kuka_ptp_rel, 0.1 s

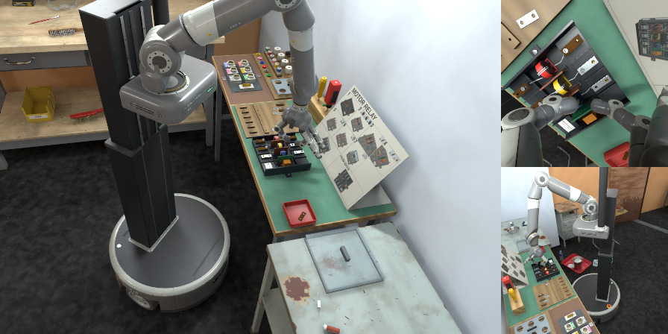R joints -26 51 15 113 -44 23 66, 428 303 84, 1 0 -100, 100 0 1, 18, tips 0 -22 158, 30 124 158, 0 20 160, -30 124 157. Torso joints 921. Base. Camera 702 -803 1081, -26 65 -72, 89 45 9

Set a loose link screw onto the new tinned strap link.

PTP_REL {A1 0.85, A2 -0.41, A3 1.27, A4 1.63, A5 -4.33, A6 -0.02, A7 -6.91}
GRIP(18.8)
SET_torso({t1 -1.2})
